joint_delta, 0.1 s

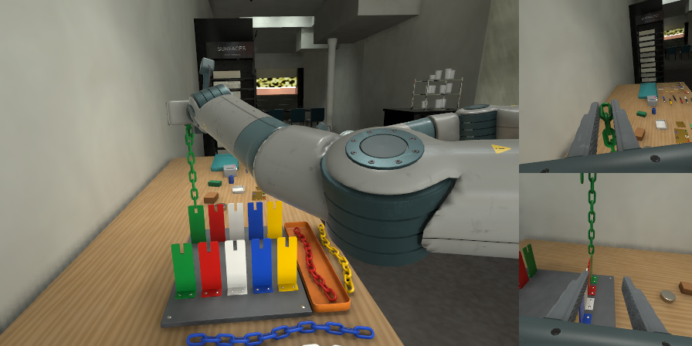R joints 86 13 -98 53 -41 13 -46, 935 65 195, 62 72 -32, 74 -67 -5, 56. L joints 84 30 -65 50 88 -19 -16, 1025 272 388, 92 -37 -10, -37 -93 0, 20. Torso joints 753. Camera 366 682 437, 68 -69 -27, -72 -70 -3

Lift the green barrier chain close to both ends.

L500503496507492502513494
